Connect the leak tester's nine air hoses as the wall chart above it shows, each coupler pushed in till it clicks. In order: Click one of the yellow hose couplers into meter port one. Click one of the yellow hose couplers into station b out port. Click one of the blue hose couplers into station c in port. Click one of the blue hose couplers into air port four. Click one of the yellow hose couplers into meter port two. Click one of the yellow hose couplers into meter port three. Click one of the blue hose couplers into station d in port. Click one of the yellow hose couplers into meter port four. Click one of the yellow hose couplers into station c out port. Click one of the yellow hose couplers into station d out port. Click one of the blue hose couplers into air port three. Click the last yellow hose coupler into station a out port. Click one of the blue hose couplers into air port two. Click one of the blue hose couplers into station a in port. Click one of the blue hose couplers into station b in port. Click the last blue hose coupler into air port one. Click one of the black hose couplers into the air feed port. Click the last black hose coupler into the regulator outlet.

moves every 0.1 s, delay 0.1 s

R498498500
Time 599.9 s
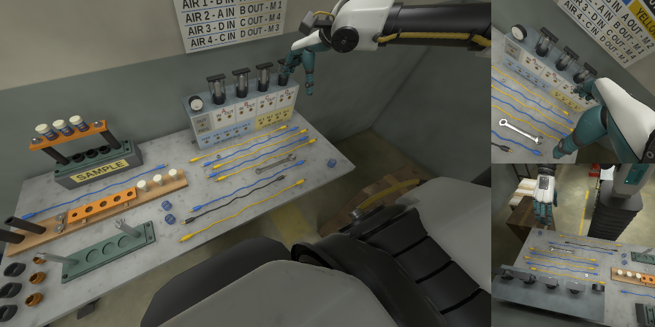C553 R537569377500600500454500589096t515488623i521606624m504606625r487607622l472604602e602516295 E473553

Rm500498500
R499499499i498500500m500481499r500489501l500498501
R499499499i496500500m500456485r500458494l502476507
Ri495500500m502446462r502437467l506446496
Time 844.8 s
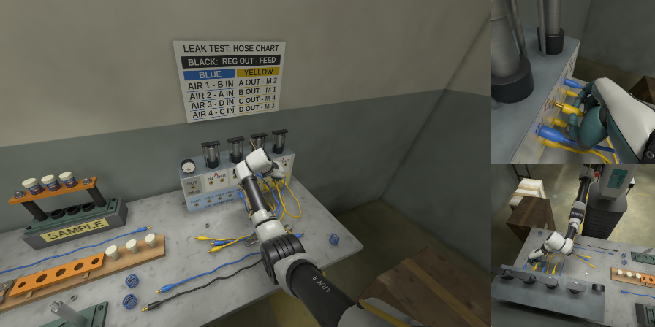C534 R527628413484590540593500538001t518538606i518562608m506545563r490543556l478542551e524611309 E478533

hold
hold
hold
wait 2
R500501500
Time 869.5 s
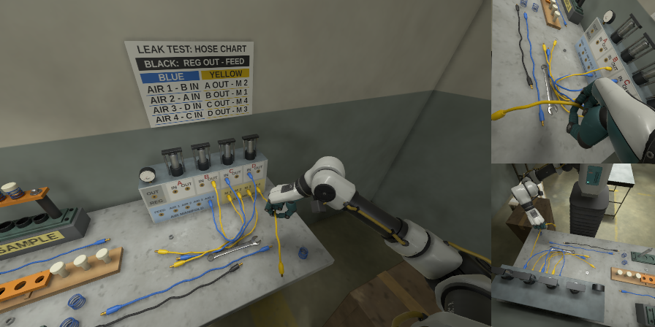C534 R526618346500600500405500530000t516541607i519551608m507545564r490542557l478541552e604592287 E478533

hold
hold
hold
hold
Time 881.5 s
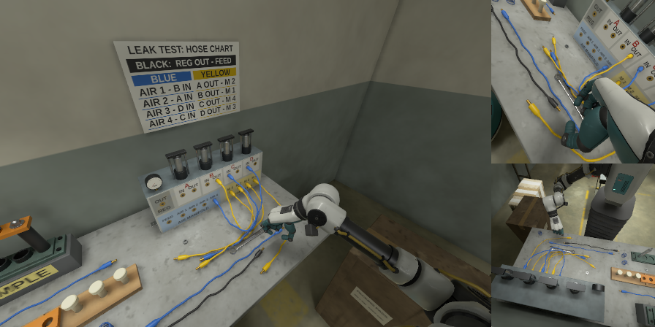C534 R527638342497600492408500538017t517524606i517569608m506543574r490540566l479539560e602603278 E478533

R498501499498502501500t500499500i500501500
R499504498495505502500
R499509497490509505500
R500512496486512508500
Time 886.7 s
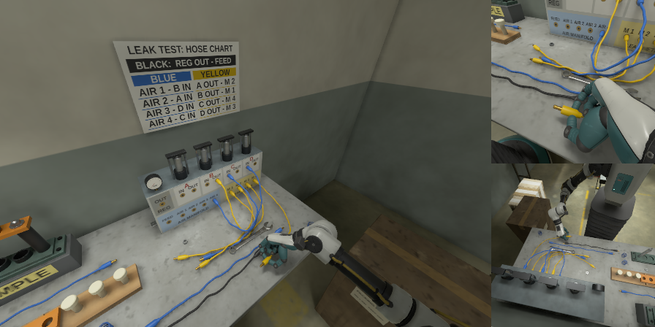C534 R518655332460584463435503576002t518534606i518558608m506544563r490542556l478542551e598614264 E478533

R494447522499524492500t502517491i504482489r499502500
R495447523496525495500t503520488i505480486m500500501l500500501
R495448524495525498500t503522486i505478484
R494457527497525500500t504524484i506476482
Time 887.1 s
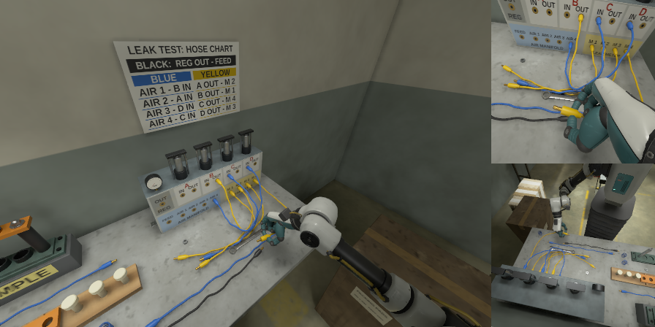C534 R517635341460588474463511592003t517534606i518558609m506545562r490543555l478542550e596614272 E478533

R493468530501525501500t504526482i506474480
R492479532504526500500
R492487534506526499500i506475480
R491491536505527498500
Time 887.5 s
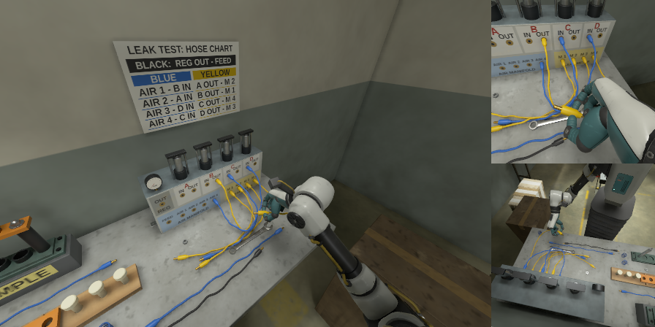C534 R515621353452587489498511599002t518534606i518558608m506545562r490544555l478542551e575625280 E478533

R491492538504528496500
R490492540502529495500
R489491542499530495500
R489490544497530496500
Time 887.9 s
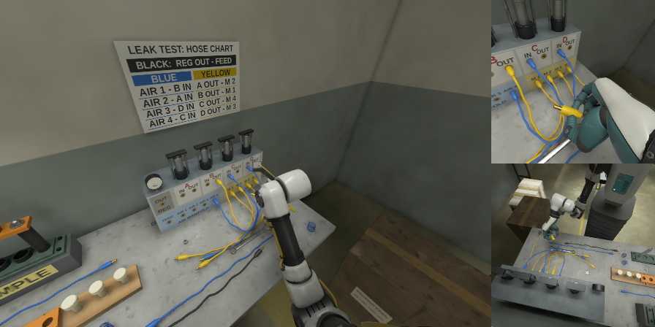C534 R512618370455589512536505593002t518534606i518558608m506545562r490544555l478542551e537631286 E478533

R489489547497530498500
R489492546498528499500
R487497544499525500500
R485509538500518500500
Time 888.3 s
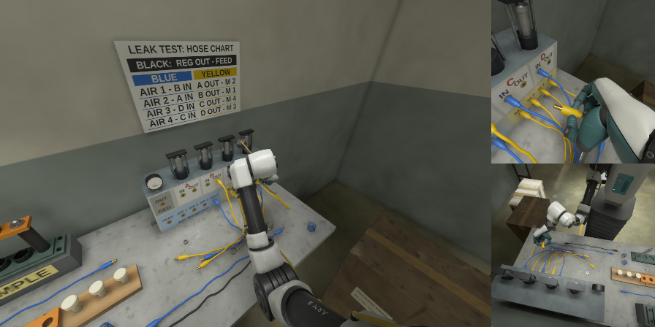C534 R509614388465590525570508571002t518534606i518558608m506545562r490544555l478542551e518620297 E478533

R483521532501510500500
R484529524501504499500
R486530519
R487526515
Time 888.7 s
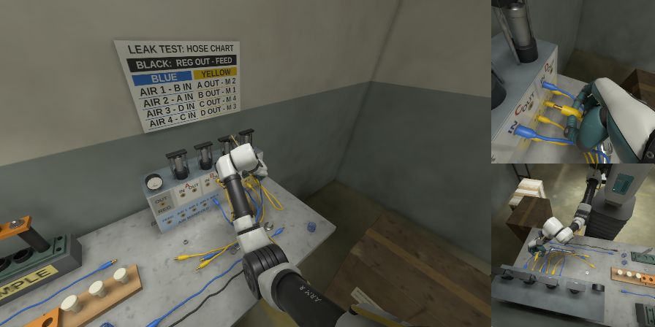C534 R503620402470590530582508557002t518534606i518558608m506545562r490544555l478542551e512612303 E478533

R488519513
R490510510
R493505506t503525483
R497500502t502523486i505477483
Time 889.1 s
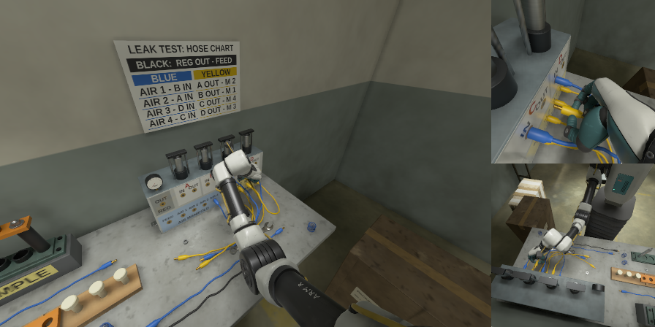C534 R499629408470590531582508557002t518534606i518558608m506545562r490544555l478542551e511610305 E478533

Rt502519489i504480487m500501499r500500499l500500499
R500498499t501515492i503484490
Rt502512494i503486492
Rl501500500
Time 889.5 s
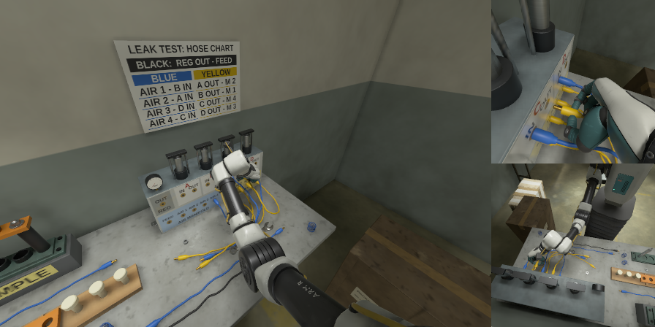C534 R498629409470590531582508557003t518534606i519558609m506546562r490543555l477542550e510609305 E478533

hold
hold
R500497498m500499501r500500501l500500501
R500497497
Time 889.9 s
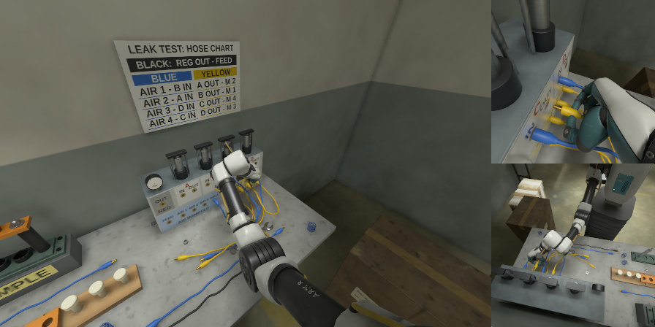C534 R498629409470590531582508557004t518533607i518558609m506546561r490543555l478542550e510609305 E478533

hold
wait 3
R499498499
R497497502
R495496504
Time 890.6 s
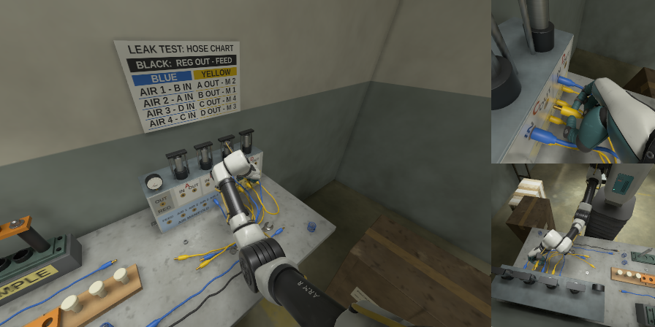C534 R498629409470590531582508557003t518533607i518558609m506545562r490543556l478542551e510609305 E478533

R494496506
R494497506
R495497506501499501500
R495497505501498501500
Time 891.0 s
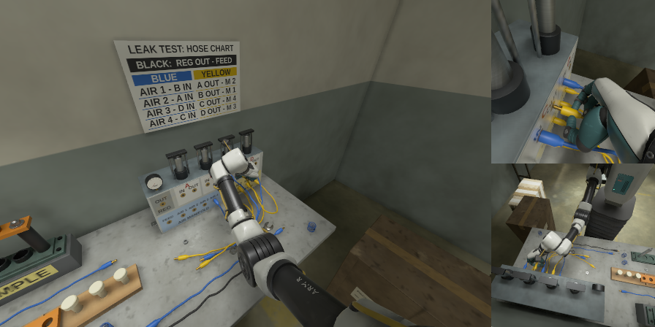C534 R496629411470590531582508557003t518533607i518558609m506545562r490543556l478542551e509606307 E478533

hold
Rt502516491i504483489
Rt502519490i504481487
Rt503521488i505479485
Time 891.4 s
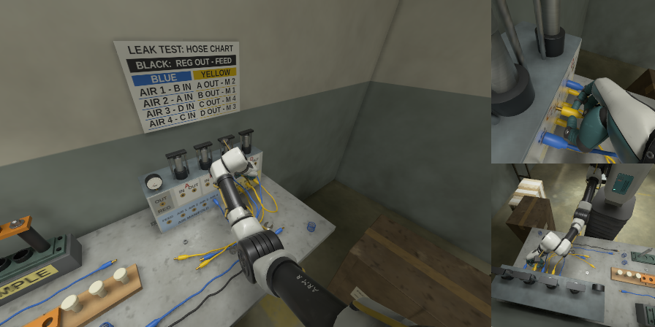C534 R495628413469590531581508559003t517533606i518558609m506545562r490543556l478542551e509605308 E478533

Rt503523486i505477483
Rt504525484i506475481
R497497501t504526483i506475480
R495497502
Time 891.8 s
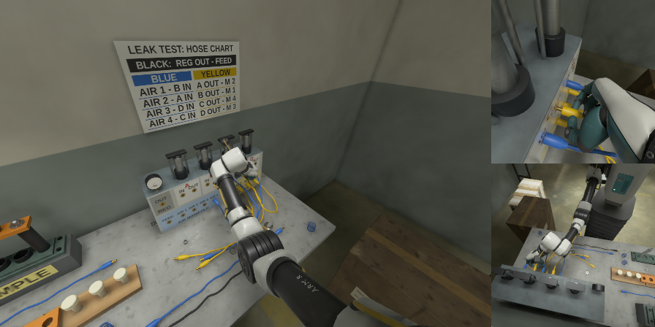C534 R495629413469590531581508559003t517534606i518557608m506545562r490543556l478542551e509605308 E478533

R493497504t505526483
R490497506
R489496507
R487495508
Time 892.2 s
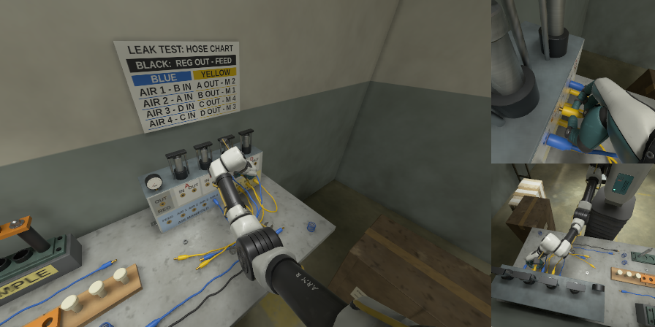C534 R494629414469590530581508558002t516534606i518558608m506545562r490543556l478542551e508603309 E478533

R486496509
R486497508
hold
R487498506
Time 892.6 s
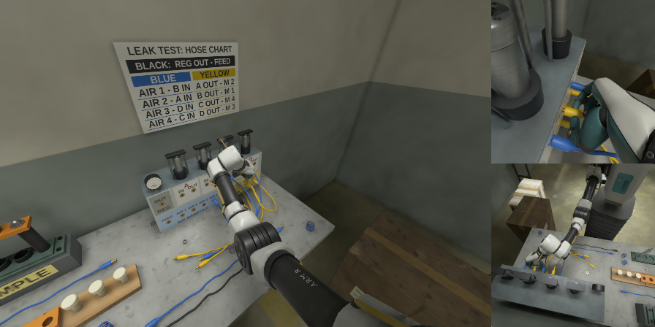C534 R492628416470590531581508558002t513535605i518559608m506545562r490543556l478542551e506601312 E478533

hold
hold
hold
R493498502
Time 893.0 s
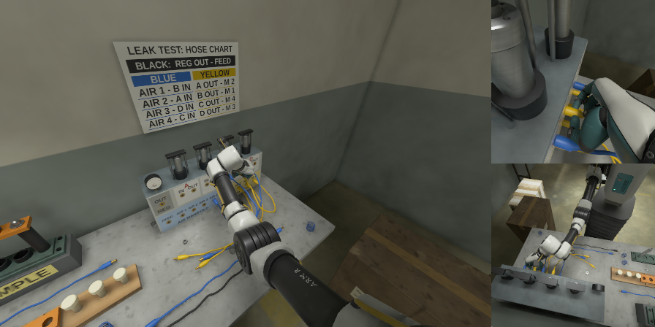C534 R491629416469590531581508558002t513536605i518559608m506545562r490543556l478542551e506600311 E478533

R496498500
R500498498
R502498496
hold
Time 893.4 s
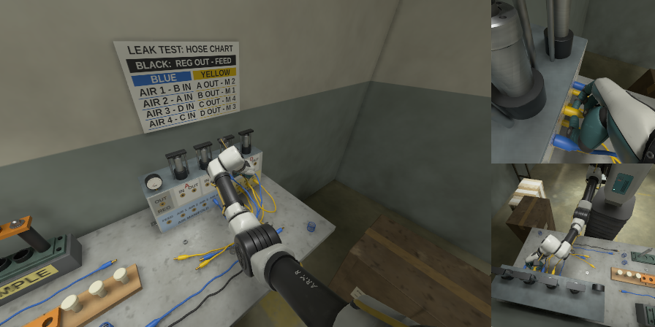C534 R492629415469590531581508558002t515535605i518559608m506545562r490543556l478542551e507602310 E478533

R501498497
hold
hold
Rt503520488i504479486
Rt501507497i501492497
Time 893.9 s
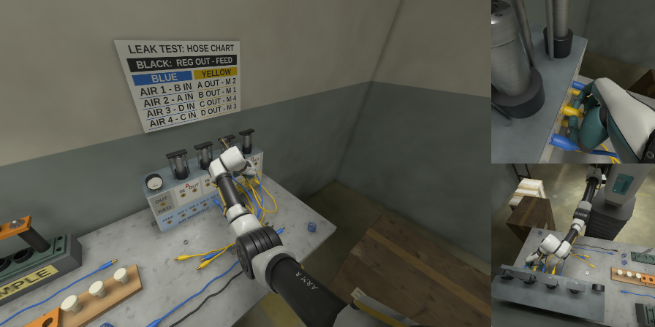C534 R493629415469590531581508559002t516535605i518559608m506545562r490543556l478542551e508603309 E478533

Rt500499500i500501500
Rt500497501i499503500
Rt500495501i500504499
Rt500492500i499507498m500499505r500498503l500499501
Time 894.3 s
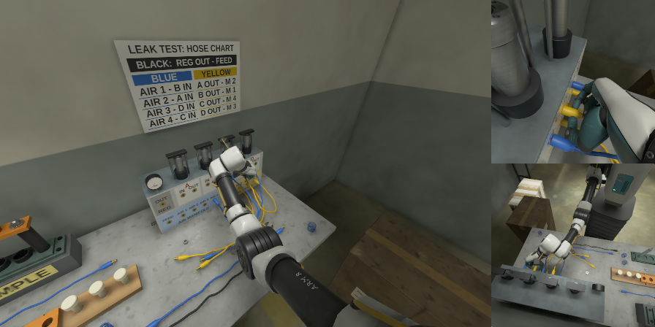C534 R494628415469590531581508559006t516532606i518561609m506545562r490543556l478542551e508603309 E478533

R499499498t501492500i500505499m500499506r500499503l500498503
Rt501492500m500500507r500498506l501498504
Rm500500506r500499504l501498506
Rt501493501i500499500m500500505
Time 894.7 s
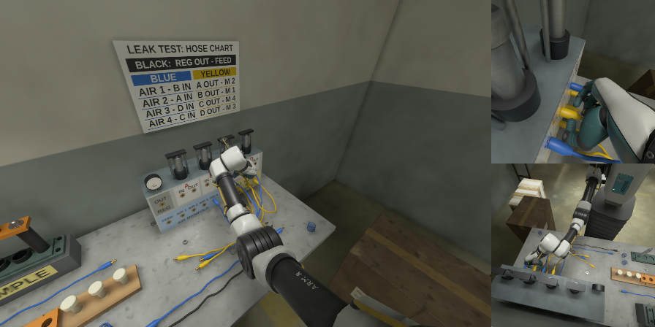C534 R494628415469590531581508559013t517528605i518567608m506544569r490541561l478540554e508603309 E478533

Rt500494501r500500502l501499504
Rm500500502r500500502l501500502
Rt500494501r500500502
Rr500500502
R496498497t500493501
R497495496
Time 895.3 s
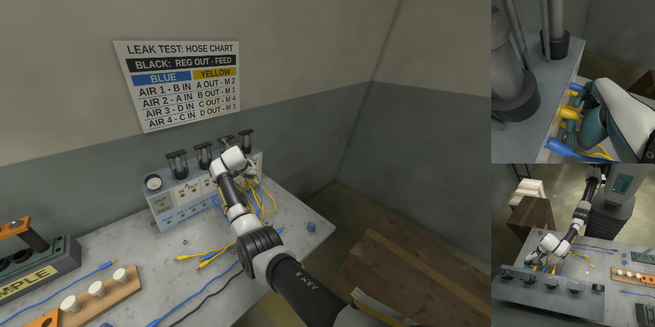C534 R494628415469590531581508559013t517527605i518566608m506544574r490541565l479539559e508603309 E478533

R499488492r500499501
R503481489
R510472485t499497501i499504500
R515466480t499502501
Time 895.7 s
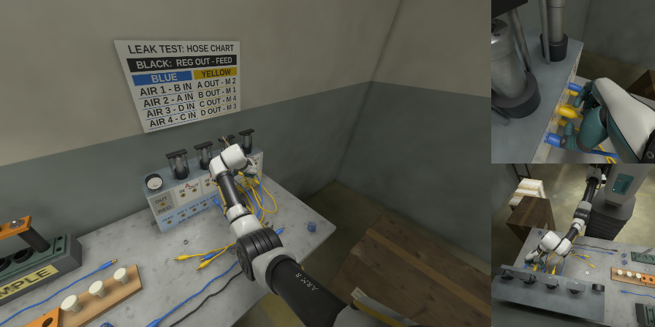C534 R495624413469590531580508559019t518521606i518566608m506544574r490540566l479539559e509604308 E478533

R520467473
R523473467t500503500
R523484467
R518492473
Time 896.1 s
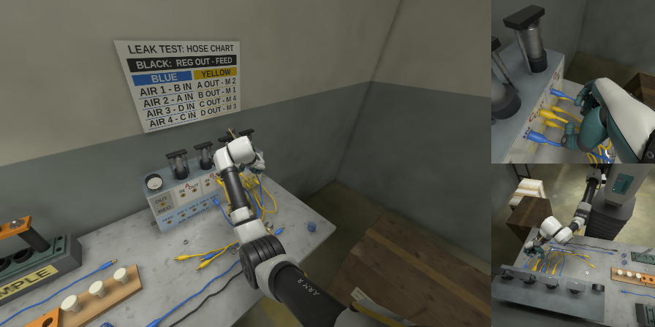C534 R502613403469590531581508559019t517523607i517570608m506544574r490540566l479539559e511609305 E478533

R512497482
hold
hold
hold
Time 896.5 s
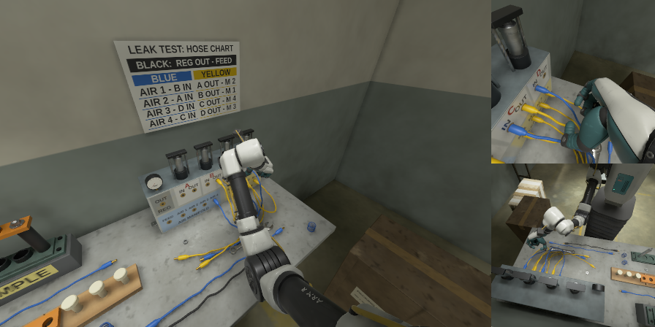C534 R508611396469590531581508559019t517523607i517570608m506544574r490540566l479539559e514614302 E478533

hold
B500501501
B497506506
B491515517
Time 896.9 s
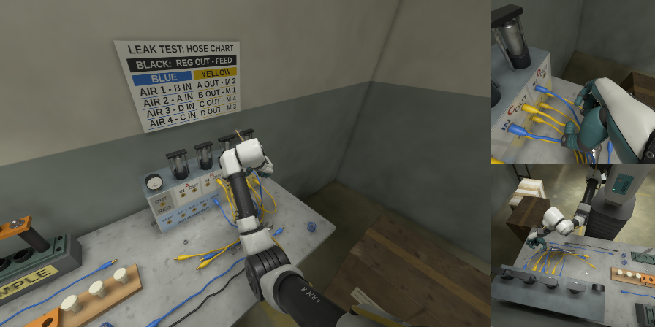C534 R508611396469590531581508559019t517523607i517570608m506544574r490540566l479539559e514614302 E478533

B485526529
B480535538
R496496495 B476541545
B475542548
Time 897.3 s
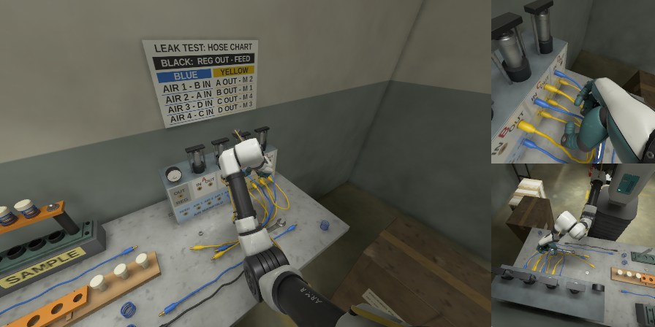C534 R507611395469590531581508559019t517523607i517570608m506544574r490540566l479539559e511614300 E478533

B475542548
B477539544
B481532536
B486523526
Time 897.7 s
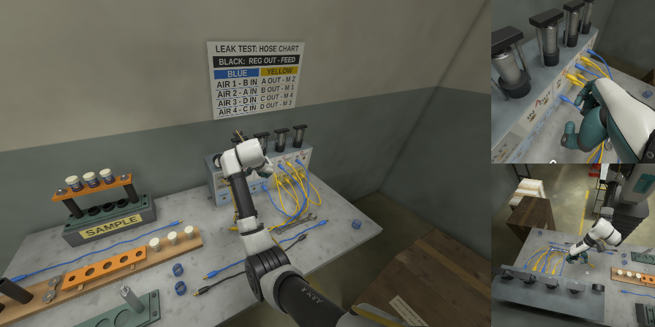C534 R508611396469590531581508559019t517523607i517570608m506544574r490540566l479539559e515614303 E478533

B492513514
hold
hold
hold
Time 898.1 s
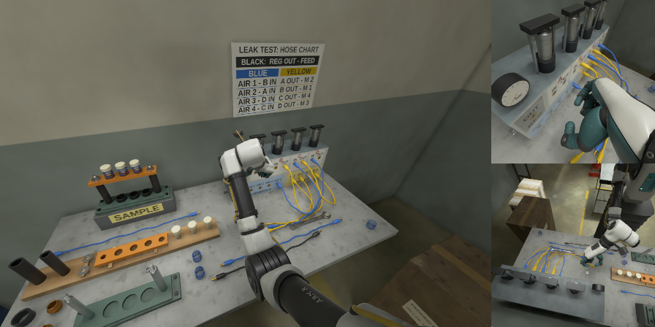C534 R509611397469590531581507559019t517523607i517570608m506544574r490540566l479539559e515614304 E478533

hold
hold
hold
hold
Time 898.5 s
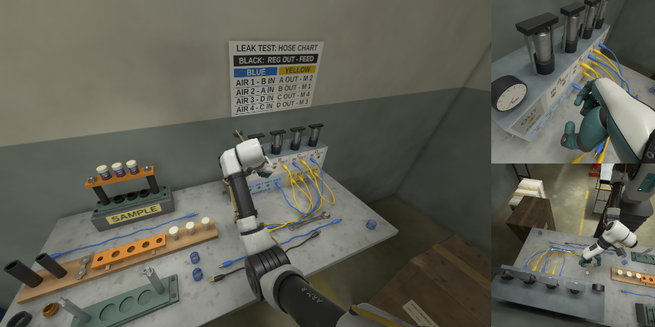C534 R508611396469590531581508559019t517523607i517570608m506544574r490540566l479539559e514614302 E478533

hold
hold
hold
hold
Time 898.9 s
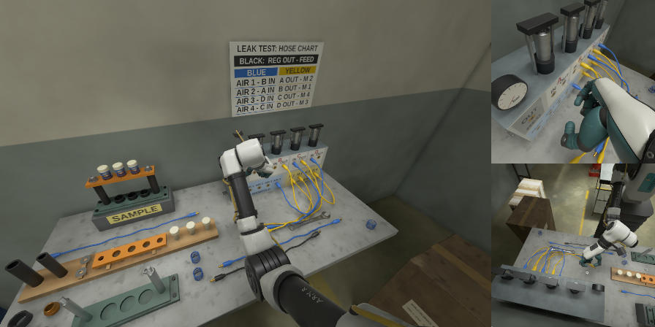C534 R508611396469590531581508559019t517523607i517570608m506544574r490540566l479539559e514614302 E478533

R500501495500496499500
R501506491499491498500
R504514485499483497500
R505520480498477496500
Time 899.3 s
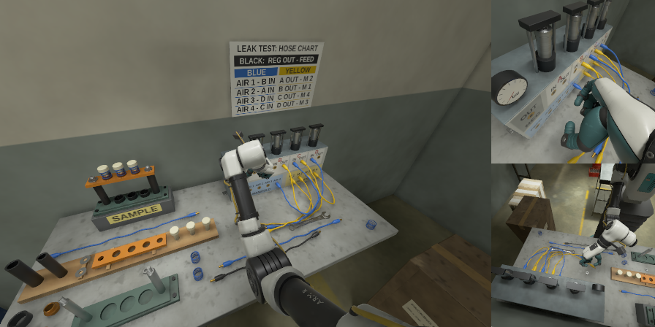C534 R508612394468590529577507563019t517523607i517570608m506544574r490540566l479539559e515615301 E478533

R506524476498473495500
R506524475499471495500
R505525475499470495500
R505525475499470495500
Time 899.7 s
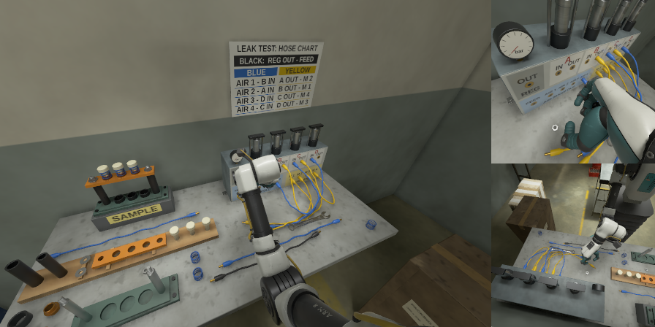C534 R511622386466593515551505586019t517523607i517570608m506544574r490540566l479539559e525625294 E478533

R505525474500470494500
R505526474501469494500
R505525474501470495500
R505524475501471495500
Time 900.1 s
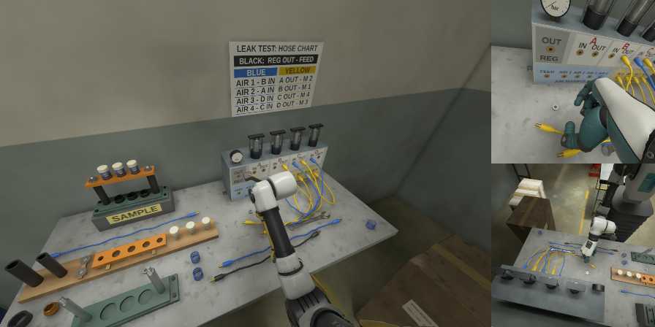C534 R513633375471596501511502599019t517523607i517570608m506544574r490540566l479539559e540631285 E478533

R505524476502473496500
R505524477502476496500
R504519480502483498500
R502513486501489499500
